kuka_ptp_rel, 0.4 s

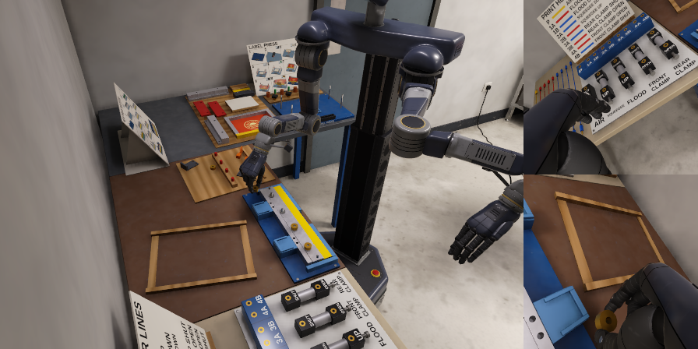R joints -5 2 -2 107 -1 -71 0, 460 -153 111, 0 -1 -100, 99 10 0, 9, tips 15 30 124, 16 64 125, 7 45 63, -10 43 56, -22 42 51. L joints 26 87 90 72 -54 -107 -115, 401 560 273, 0 0 -100, -92 38 0, 96, tips 15 12 123, 21 -106 124, 4 -106 125, -13 -107 122, -28 -104 102. Torso joints 734. Base. Camera 1257 632 1014, -58 -55 -60, -68 73 -1

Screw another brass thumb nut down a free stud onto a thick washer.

R: PTP_REL {A1 -9.96, A2 0.02, A3 -9.36, A4 -2.03, A5 -11.42, A6 -0.31, A7 19.68}
R: GRIP(0.0)
L: PTP_REL {A1 -0.05, A2 0.01, A3 -0.01, A4 0.05, A5 -0.01, A6 0.00, A7 0.00}
